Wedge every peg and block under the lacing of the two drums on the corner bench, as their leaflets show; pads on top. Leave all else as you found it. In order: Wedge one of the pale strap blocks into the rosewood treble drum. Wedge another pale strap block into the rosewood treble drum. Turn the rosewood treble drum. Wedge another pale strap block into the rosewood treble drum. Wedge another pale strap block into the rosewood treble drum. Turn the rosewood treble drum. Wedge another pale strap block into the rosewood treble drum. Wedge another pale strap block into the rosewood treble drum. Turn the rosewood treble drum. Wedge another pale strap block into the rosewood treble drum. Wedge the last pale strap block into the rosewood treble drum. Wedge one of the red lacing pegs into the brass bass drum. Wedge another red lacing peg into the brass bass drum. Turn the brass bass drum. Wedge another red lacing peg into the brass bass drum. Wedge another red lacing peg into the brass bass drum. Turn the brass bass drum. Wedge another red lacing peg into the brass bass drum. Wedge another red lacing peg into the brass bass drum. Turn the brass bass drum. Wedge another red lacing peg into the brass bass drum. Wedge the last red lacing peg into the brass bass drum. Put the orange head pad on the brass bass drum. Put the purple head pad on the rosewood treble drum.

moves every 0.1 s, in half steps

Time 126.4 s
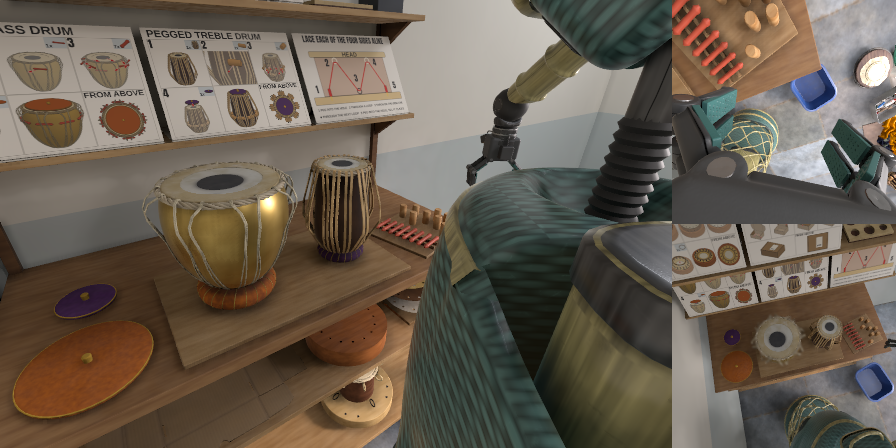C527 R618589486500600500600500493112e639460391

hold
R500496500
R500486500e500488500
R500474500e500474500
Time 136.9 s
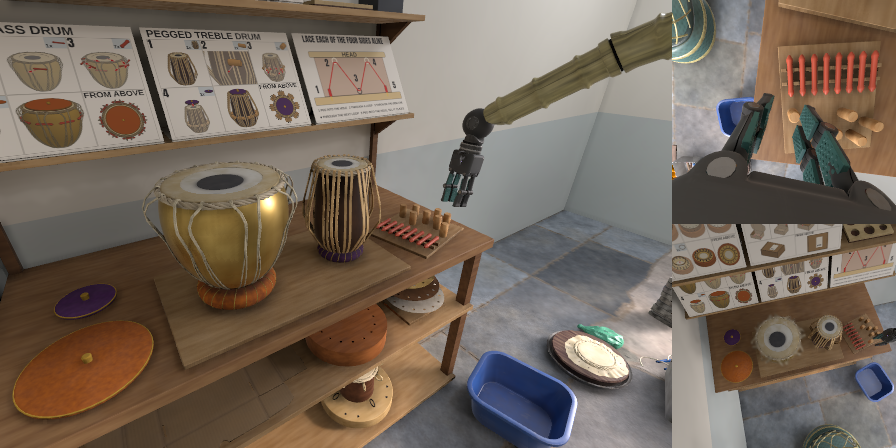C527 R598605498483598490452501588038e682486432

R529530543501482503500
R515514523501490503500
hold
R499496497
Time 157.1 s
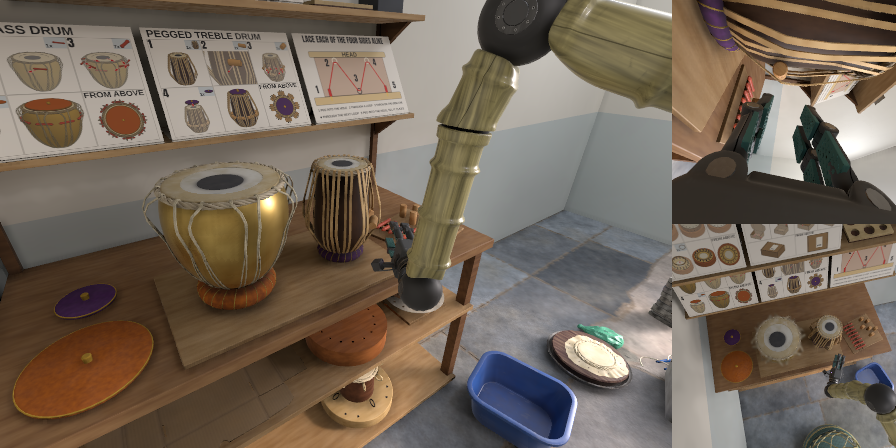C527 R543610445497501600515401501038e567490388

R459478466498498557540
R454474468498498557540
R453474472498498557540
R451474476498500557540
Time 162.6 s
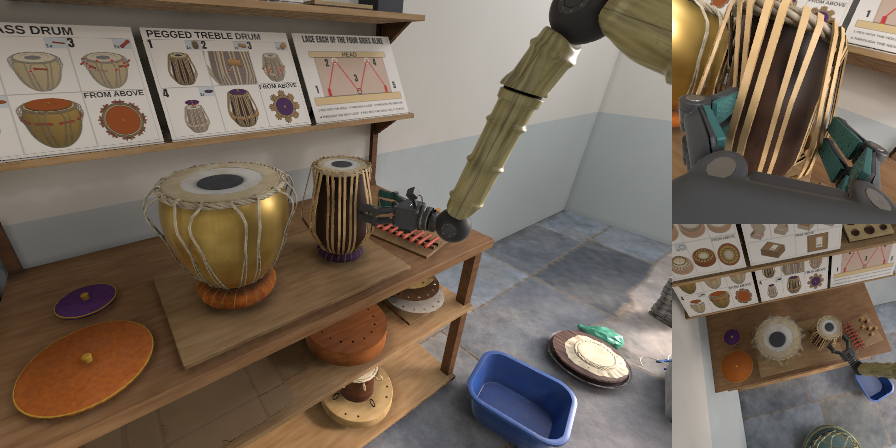C527 R527597469414500552552501586104e610483420

R507498526502466501500
R505498527503466499500
R503500527501466498500
R500500528503464499500
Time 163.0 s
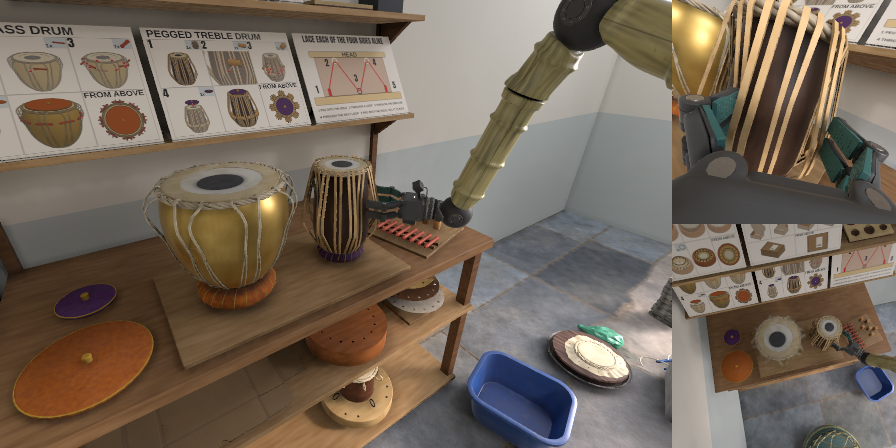C527 R528597474405500530530500595104e614486423

R498500527502464501500
R499500525502468501500
R499500519502476501500
R500500511503486499500
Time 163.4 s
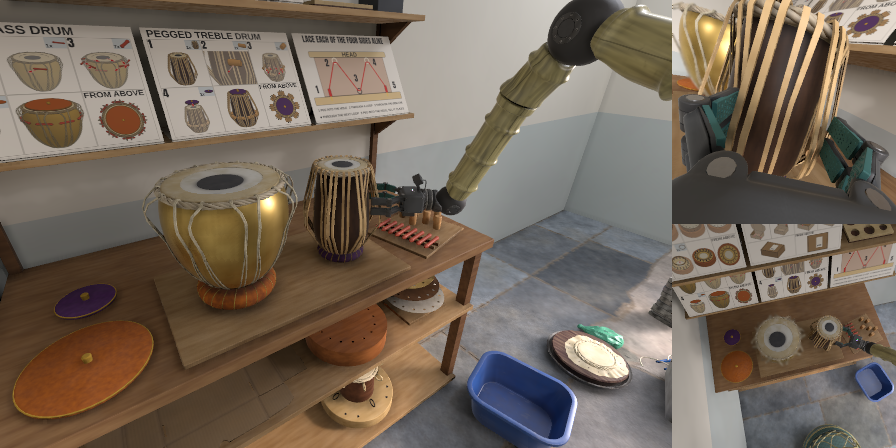C527 R528597479400500503503501600104e615492426

hold
R499498502502498501500
hold
R499498502502498501510
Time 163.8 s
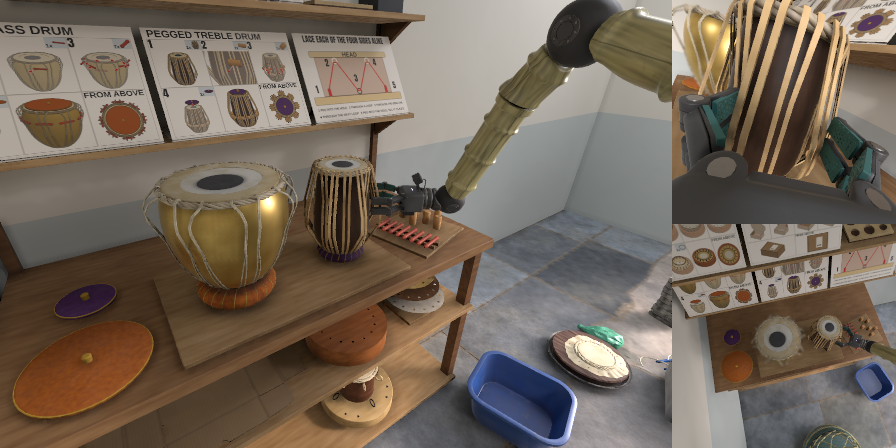C527 R528597480400500502502501600104e614493426

hold
hold
hold
R503500499
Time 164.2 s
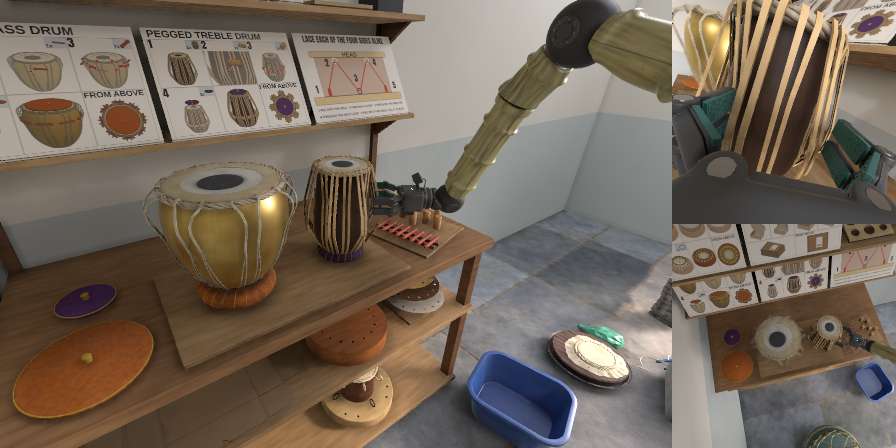C527 R528597480400500502502500600112e614493426

R524500498
R550500497
R569498498
R577498499
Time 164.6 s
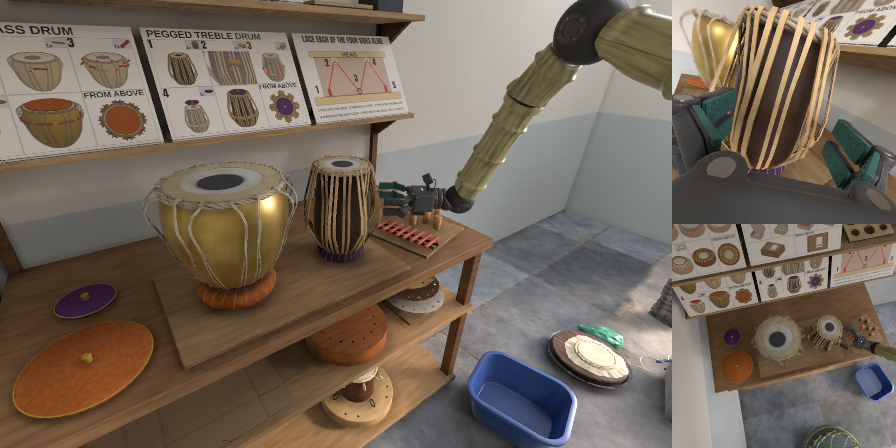C527 R537597480400500502502500600112e619491427

R581504511501498492500
R581510524503496480500
R575516545504492465500
R571520563507490453460
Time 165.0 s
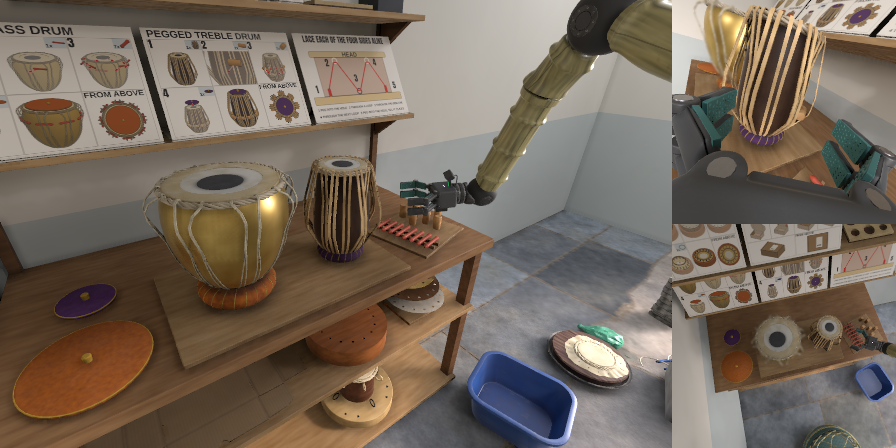C527 R553599484401510500500498600112e623487427

R569524573507490447460
R567524572507492447460
R569526573507492447460
R571526573508492445463
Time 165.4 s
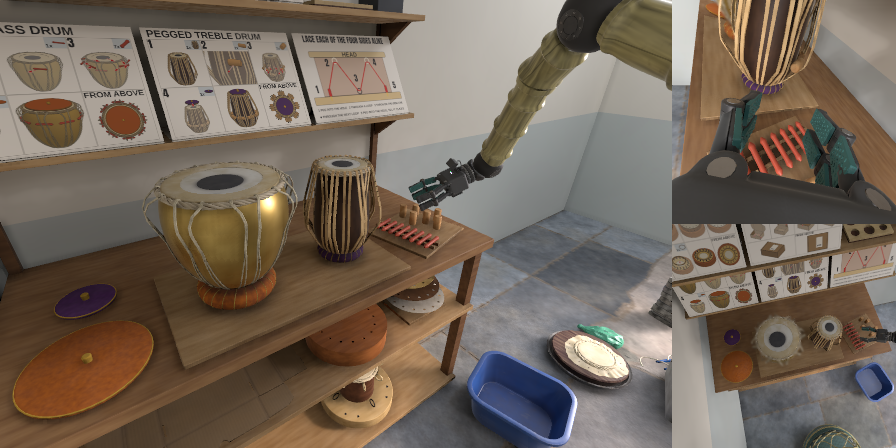C527 R568604499411546494491495599066e616487424

R571524573508490445500
R569524573508490445500
R569524573509492446500
R569522573509492448500
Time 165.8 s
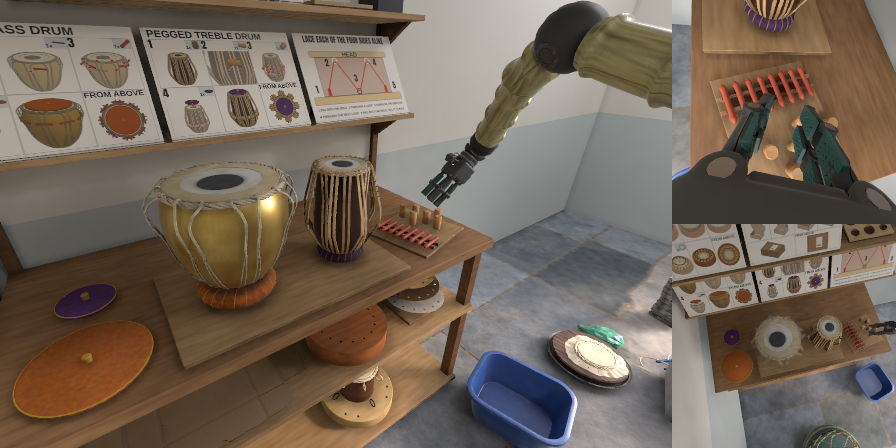C527 R586610517441580492480496598038e607497423

R572522571509492448500e482566508
R569522568508492450500
R554518556507494458500
R536514541506494468500
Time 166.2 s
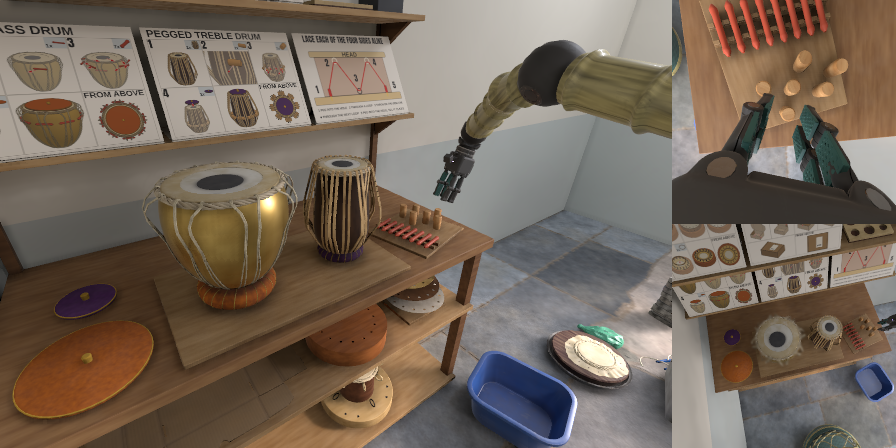C527 R601615531472596493474500596038e605511426

R518506521504496482500
hold
hold
hold
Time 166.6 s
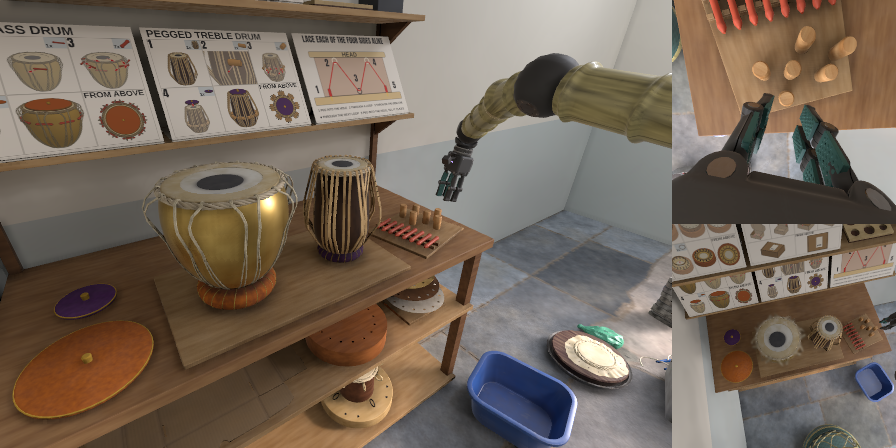C527 R603616534480598494472500596038e605515426

hold
hold
R500516500
R498534499
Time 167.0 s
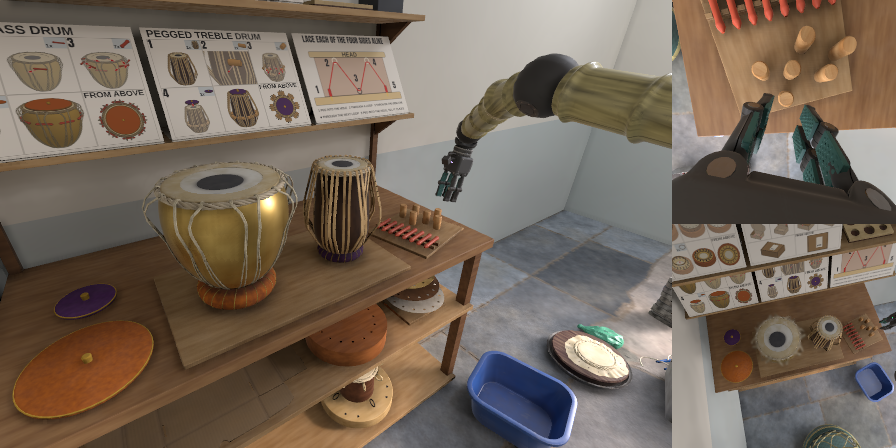C527 R603617534480598494472500596038e605516426

R498542499
R498540499
R501536498
R499530497
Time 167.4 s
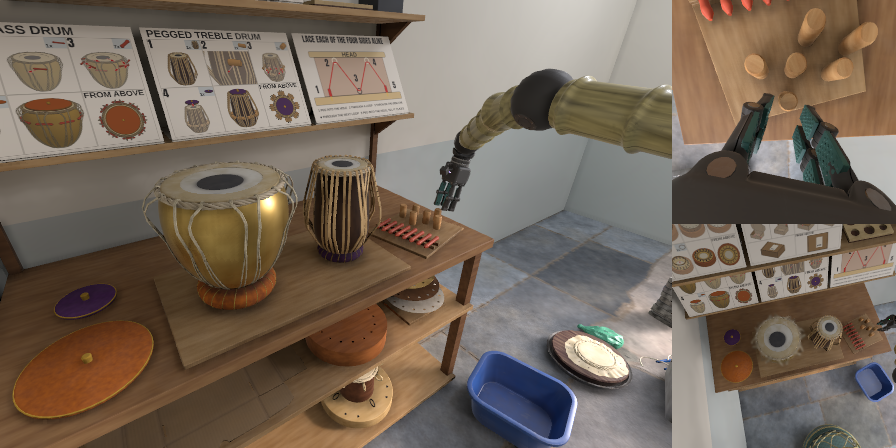C527 R603626534480598494472500596038e606523427

R498516499
hold
hold
hold
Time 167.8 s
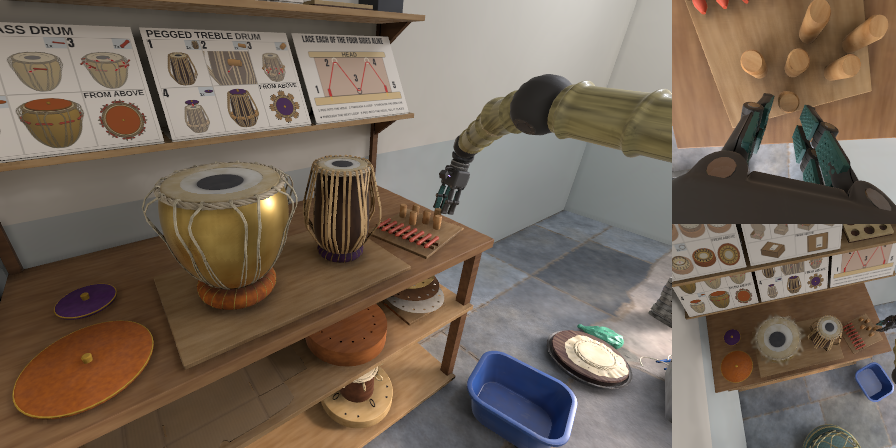C527 R602629534480598494472500596038e606524428

hold
hold
R499498497
hold
hold
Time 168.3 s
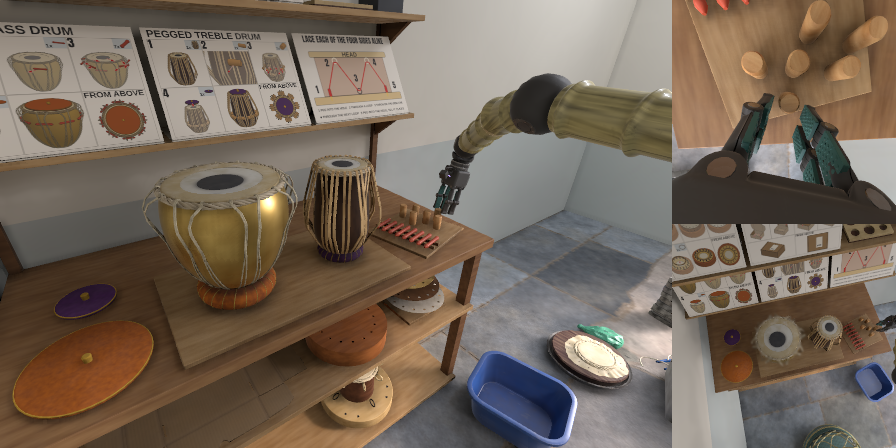C527 R602629534480598494472500596038e606524428

hold
R500498500500500500476
hold
hold
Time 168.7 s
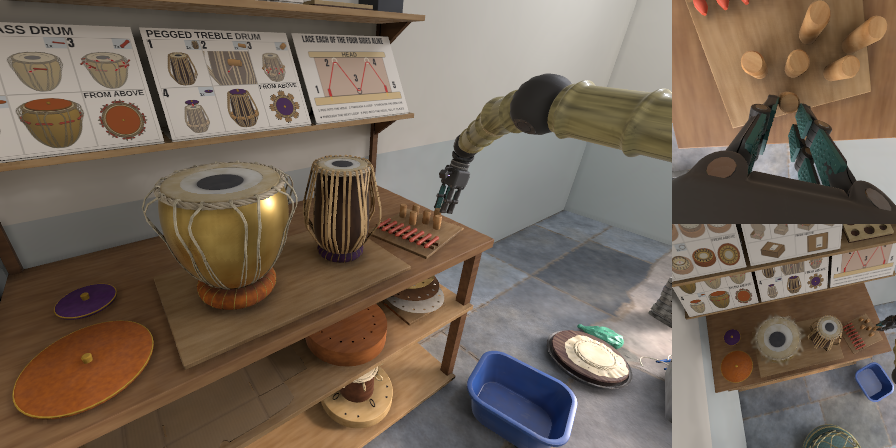C527 R602628534480598494472500596026e606524428

hold
R501494498
R501472498
R499446497
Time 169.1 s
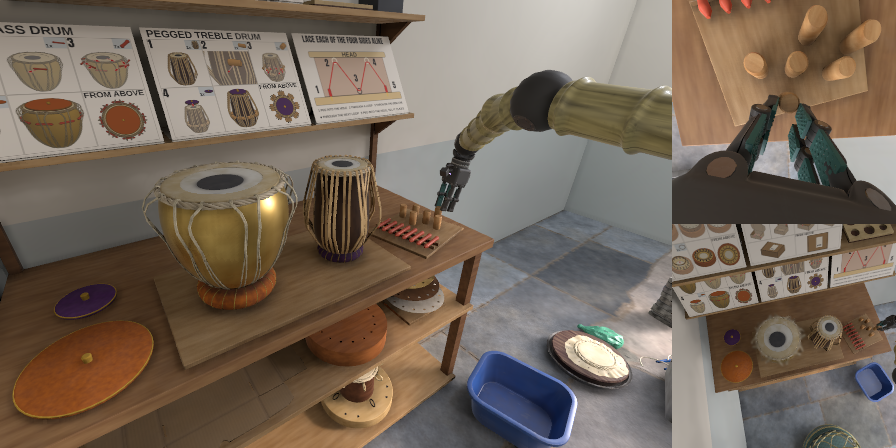C527 R603627534480598494472500596025e605522427

R494424493501498503500
R492420488501496509500e499432491
R481442476503490527500
R472472462506484543500
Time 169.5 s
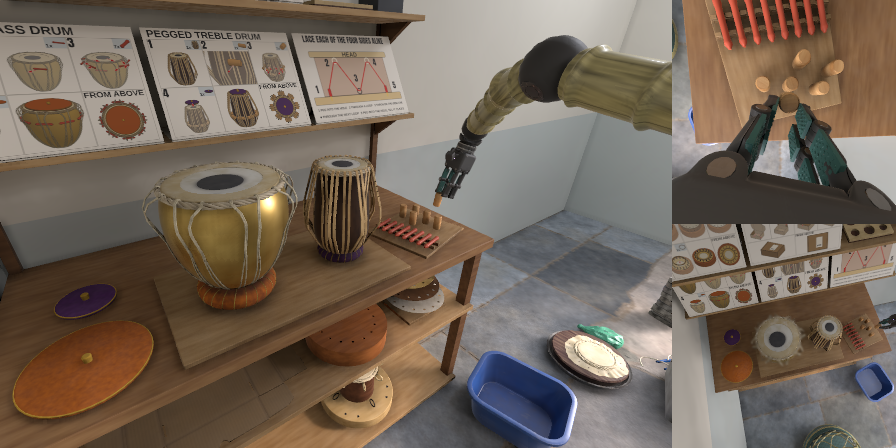C527 R600611530467594495467493594025e605508425

R465488455509482550500
R461490451511482551500
R459492449515484552500
R461490449519486552500
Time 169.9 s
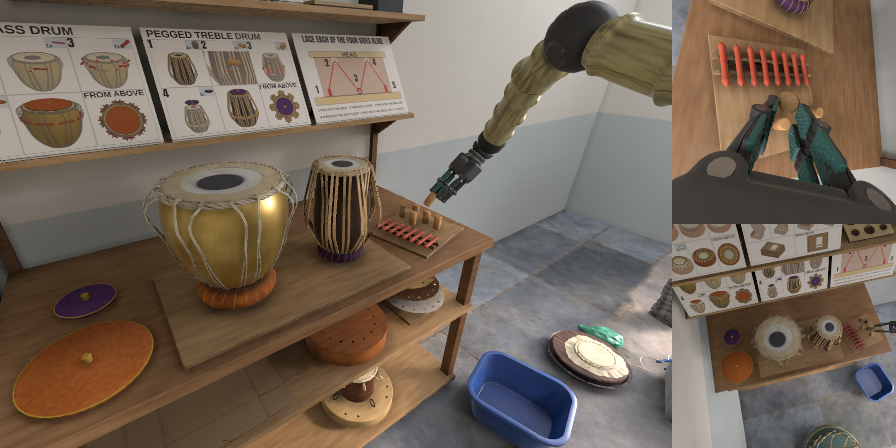C527 R591609520435576498463470588025e614495426

R461490449522490551500
R461490449526492550500
R460490447529496549500
R461490445532502546500
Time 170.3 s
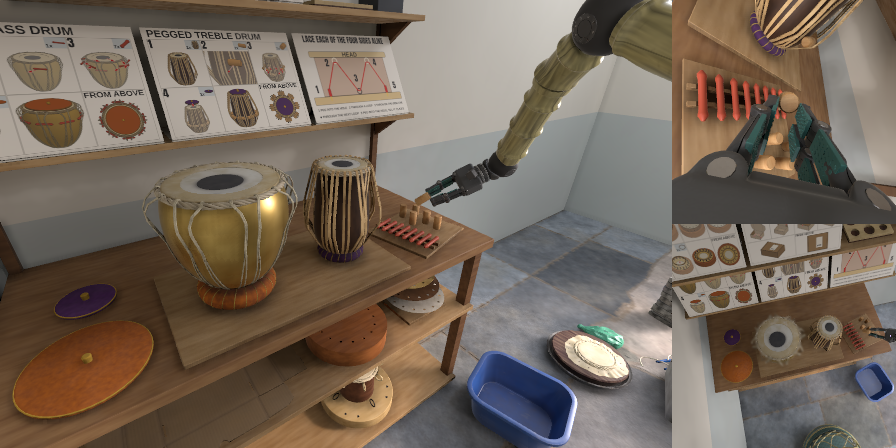C527 R583607509412547507475442577025e627487429

R459488444535508543500
R456488441539512538500
R455488438541518532500
R455490436542524526500
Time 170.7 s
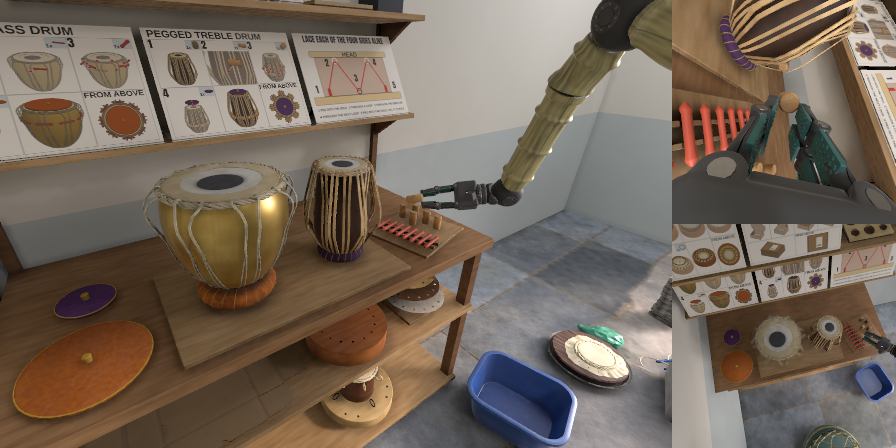C527 R573605496405518527502418558025e637485431

R452490433543530516500
R451490431544532508500
R447488429543534499500
R449490430540536489500
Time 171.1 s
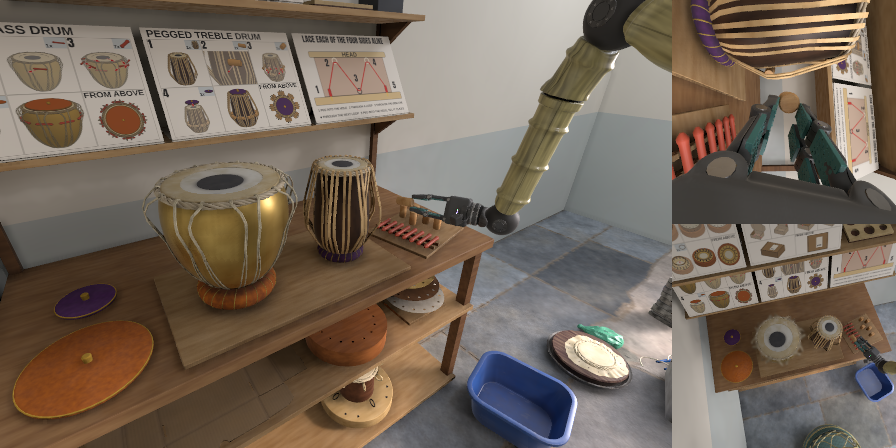C527 R563602482415501553515405526025e632485429

R450490428537536482500e423490471
R451492431532534476500e417488465
R461492445525528477500
R472494460520520482500
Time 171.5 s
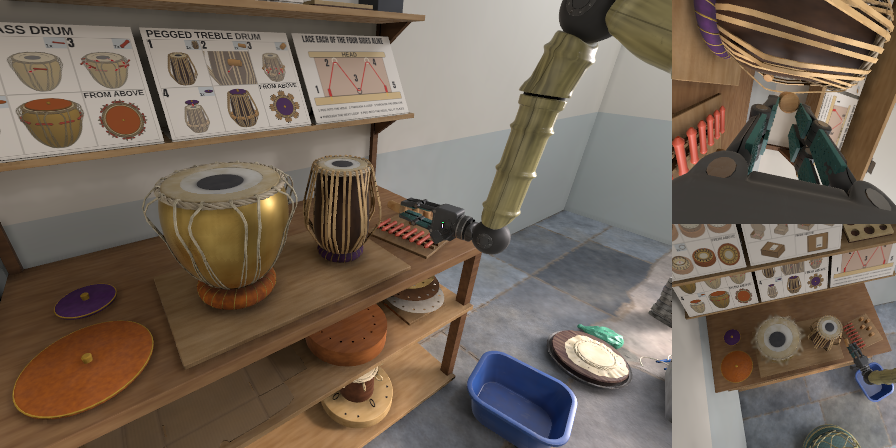C527 R554601468430500571502400503025e615482422

R484498479510510491500
hold
hold
hold
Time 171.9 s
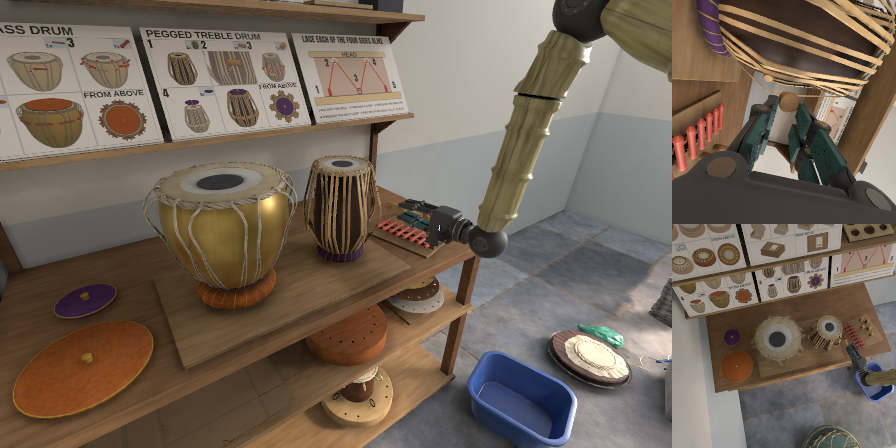C527 R553601467432500573500400500025e611482420

R491498507
R483498517502500501500
R474500524
R468502524
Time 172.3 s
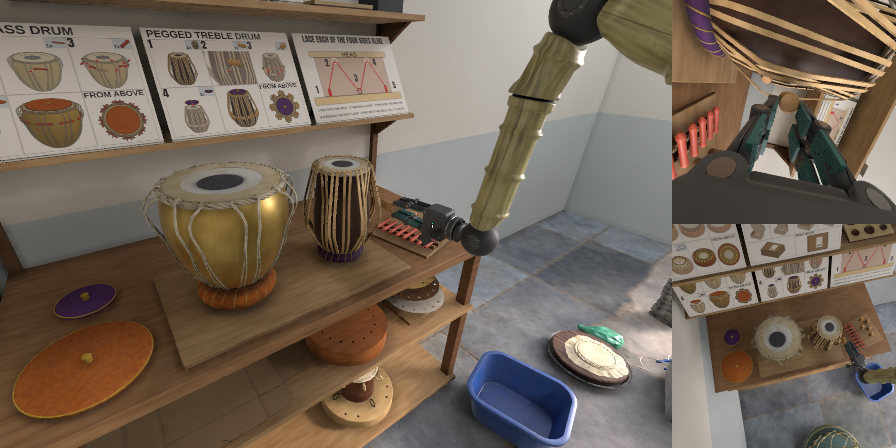C527 R548601471432499573501400499025e609483420

R465502519e492508499
R466502517e494508500
R473502520
R476502523
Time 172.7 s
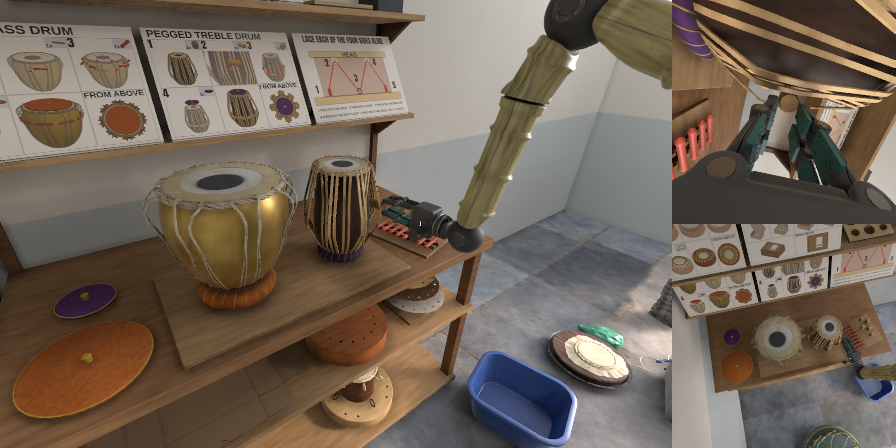C527 R543601475432499573501400499025e607485419

R479504528
R481506529
R483512528
R486520525
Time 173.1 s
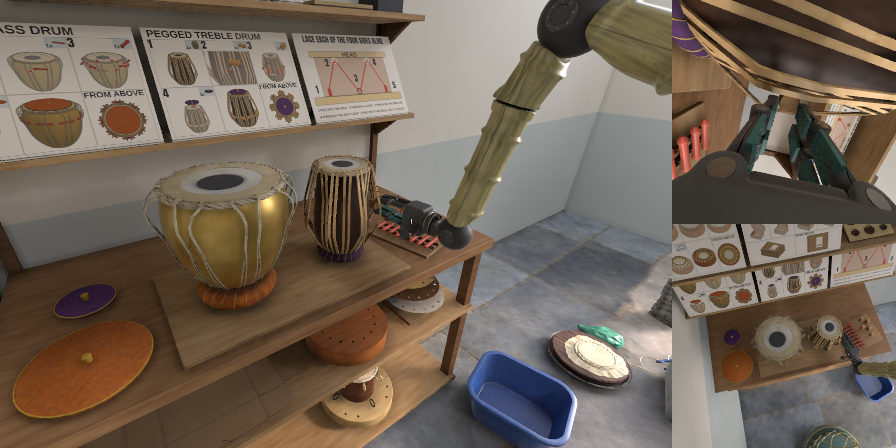C527 R538604482432499573501400499025e606488420

R489528519
R493532512e497532509
R496536505e497534509
R499534502e493530506
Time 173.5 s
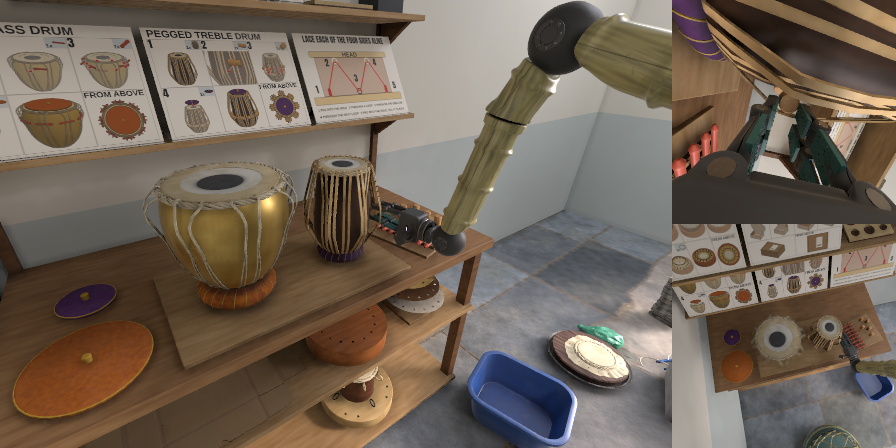C527 R536610484432499573501400499025e604495422

R500520500e495518502
R501506498e499506502
hold
hold
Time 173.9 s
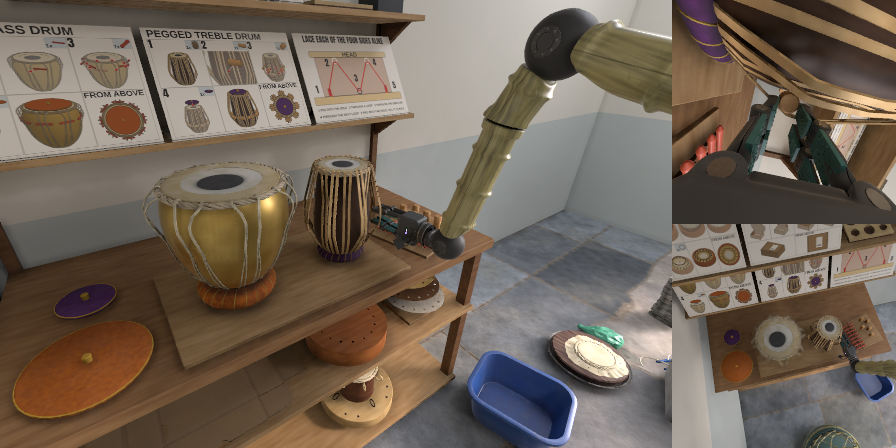C527 R536613484432499573501400499025e604498422

R501500498501500498513
hold
hold
hold
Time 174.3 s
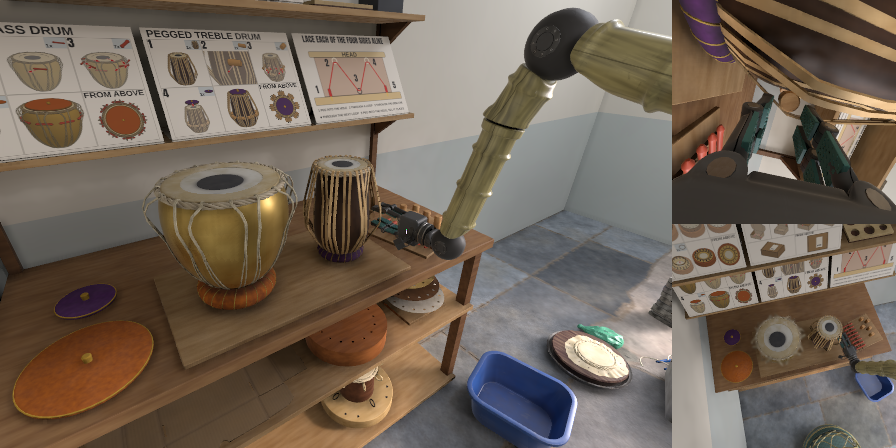C527 R536613484432499573500400499038e603498422

R501498498
R516498485
R538496473
R563490479
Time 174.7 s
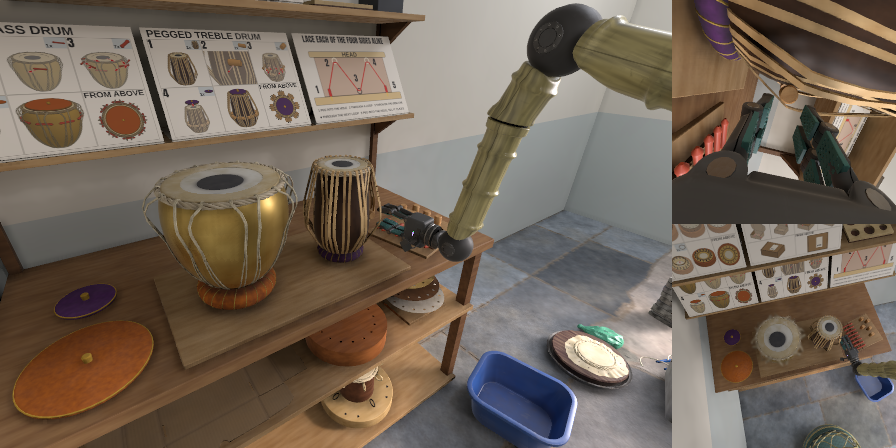C527 R542612481432499573500400499038e604496422

R581484494496500500500e549474516
R585488512482504496500e563454515
R578492527469510491500e564440507
R563498532457514488500e561430497
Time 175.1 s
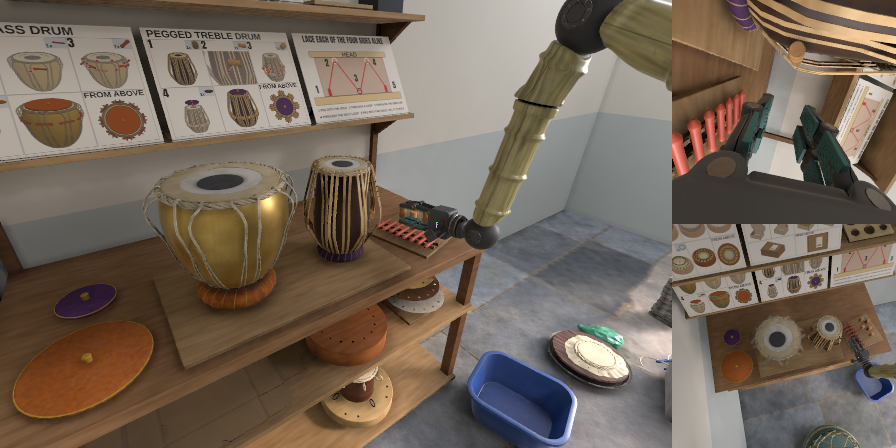C527 R560611484436514575496401515038e616487424

R549504535452516486500e558428492
R544506538450516486500
R547508539447518487500
R547508539447520489500
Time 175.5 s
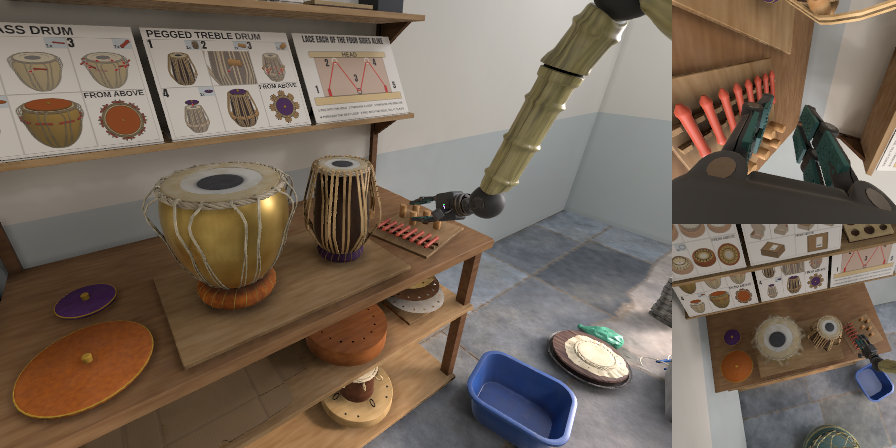C527 R570612493448548571492415552038e628473423

R547504539448522489500
R547504539448522491500
R547506539448522491500
R549508540448522491500
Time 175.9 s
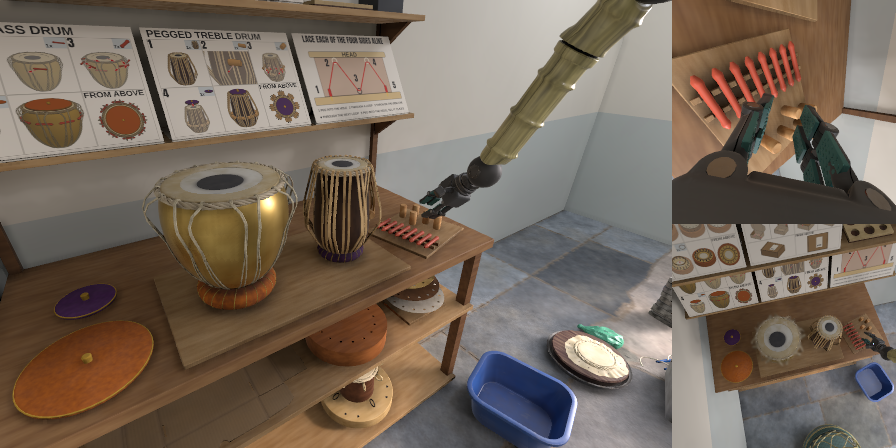C527 R580614502462575554498441581038e639467422

R547506539450524492500
R547506539450524492500
R547506539449524494500
R547506539451524495500
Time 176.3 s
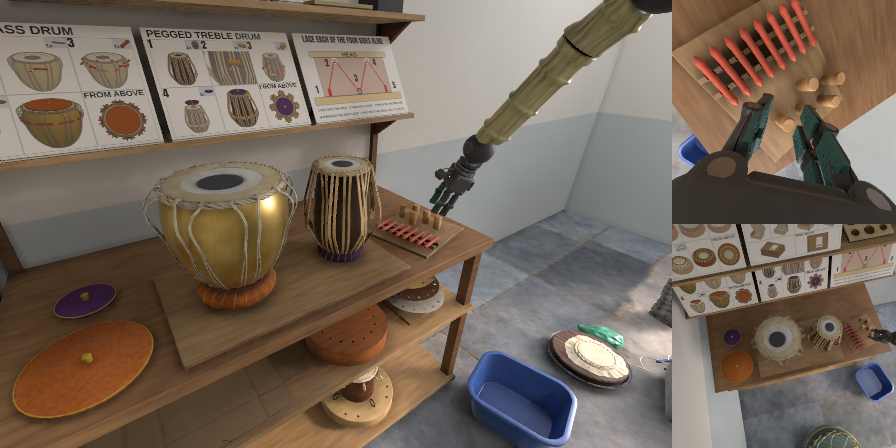C527 R591615511474592528513475596038e645470425

R547504539453524493500e492544521
R538504529462520494500
R525500520472514496500
R514500509486506497500
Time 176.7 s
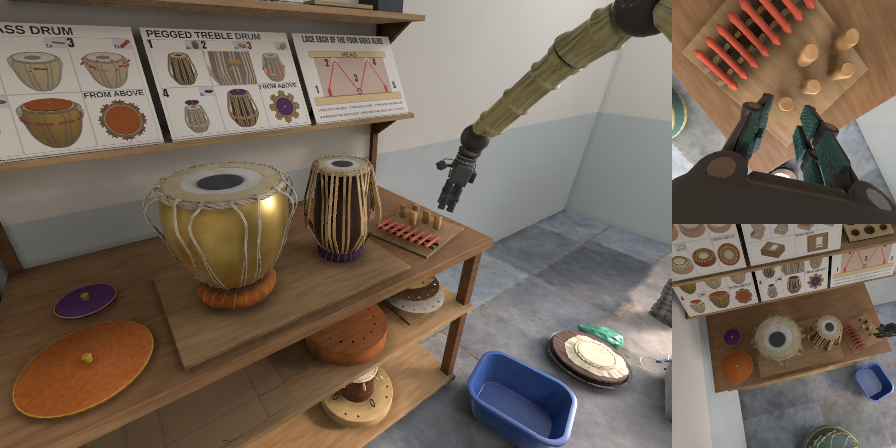C527 R598616516479597507524498597038e645479429

R506500502
hold
hold
R500516500
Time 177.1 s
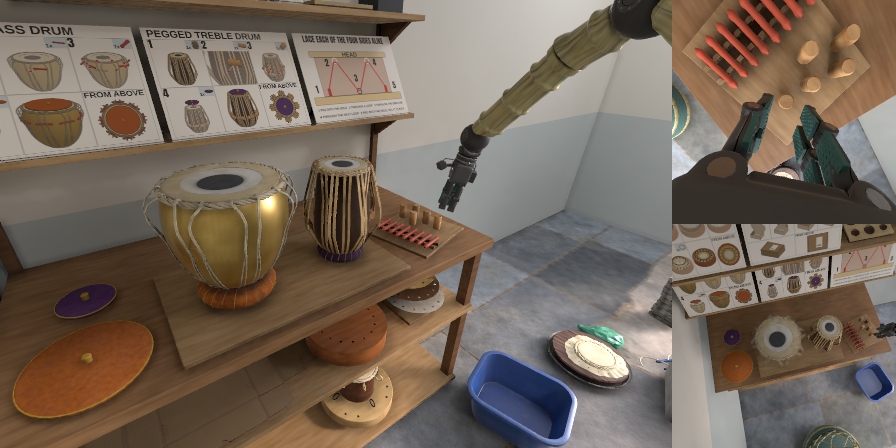C527 R598616517480598506525500597038e644480430

R500534500
R500542500
R500538500
R501534498
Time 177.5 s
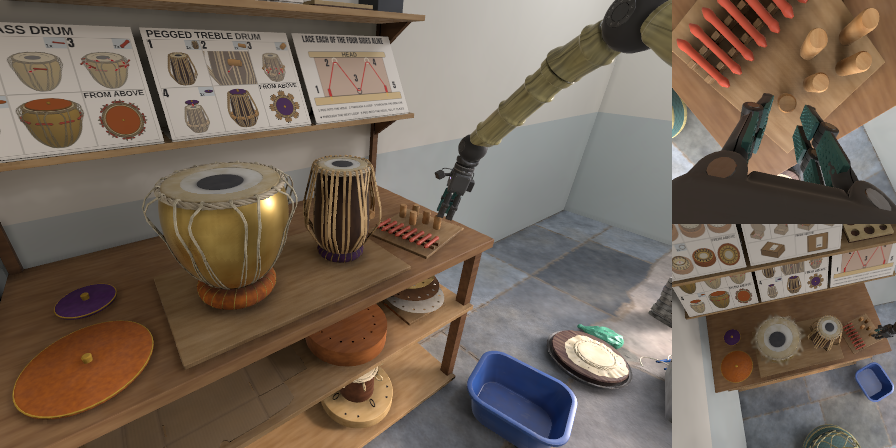C527 R598625517480598505525500597038e644486432

R501530498
R500518500
hold
hold
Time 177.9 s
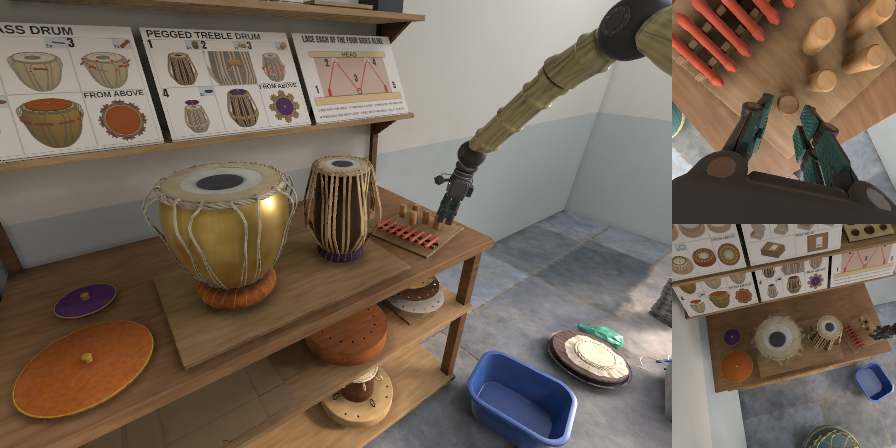C527 R599629517480598506525500597038e644489433

hold
hold
R499498497500500500476
hold
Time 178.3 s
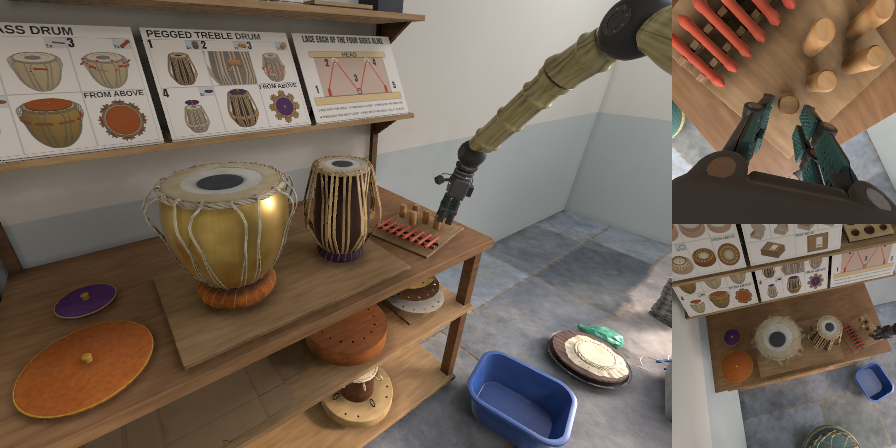C527 R599629517480598506525500597028e644489433

hold
hold
R500496500
R500474500
R499448497
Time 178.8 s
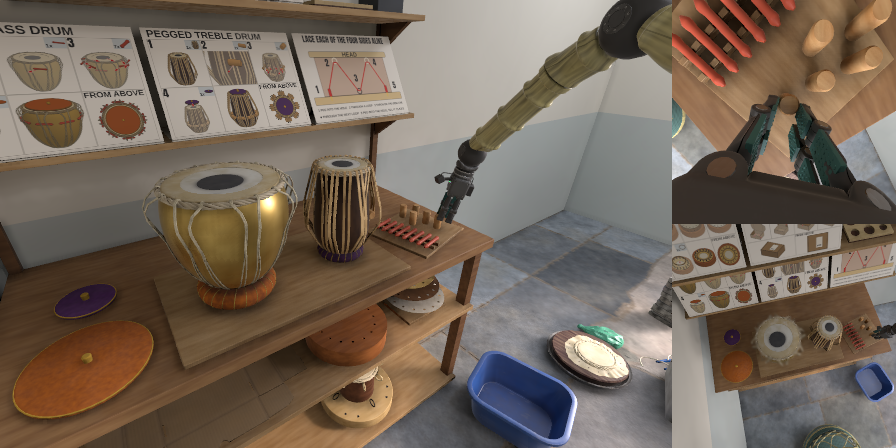C527 R599627517479598506525500597025e644488433

R495426492
R490422481504502501500
R474442454514504507500
R459466427525504514500
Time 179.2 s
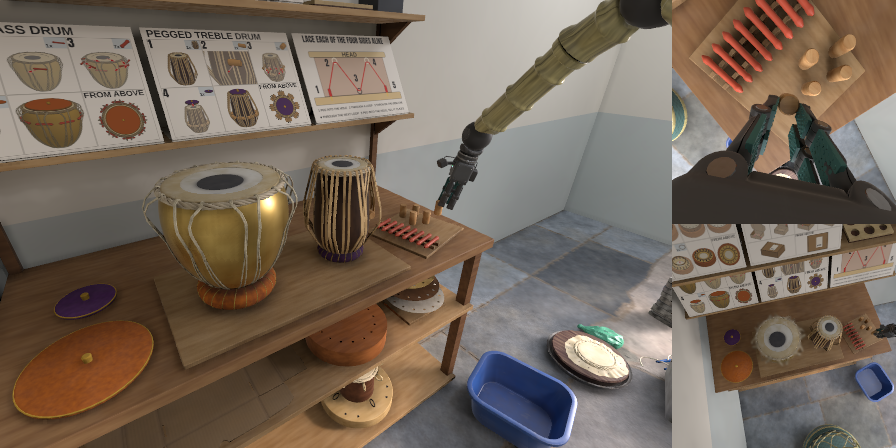C527 R597613515478597509526497597025e646474427

R450480411529504513500
R447486408530504511500
R444490409532504506500
R443490413534504500500
